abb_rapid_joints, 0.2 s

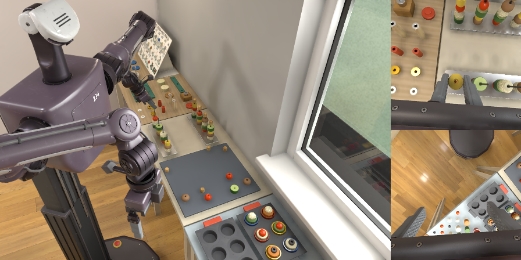R joints -25 137 43 125 -70 38 159, 389 -212 478, 0 0 -100, 0 100 0, 110. L joints -20 102 -102 98 56 -14 -54, 44 632 166, 39 31 -87, 62 -78 0, 26. Torso joints 932. Base. Camera 636 -639 1166, -21 73 -65, 96 27 0
T_ROB_R: MoveAbsJ [-24.8,136.5,43.4,125.0,-69.6,37.6,159.5], vmax, fine, tool0;
T_ROB_R: g_MoveTo 110.0;
T_ROB_L: MoveAbsJ [-19.8,102.1,-102.4,98.3,56.1,-14.1,-53.7], vmax, fine, tool0;
T_ROB_L: g_MoveTo 25.8;
Set_torso [932.1];
Set_base [0.0,0.0,0.0];

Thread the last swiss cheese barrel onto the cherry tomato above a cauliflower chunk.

T_ROB_R: MoveAbsJ [-24.8,136.5,43.5,125.0,-69.6,37.7,159.6], vmax, fine, tool0;
T_ROB_L: MoveAbsJ [-19.5,100.9,-102.0,97.1,55.4,-14.3,-53.5], vmax, fine, tool0;
T_ROB_L: g_MoveTo 20.9;
Set_base [0.0,-0.1,0.0];
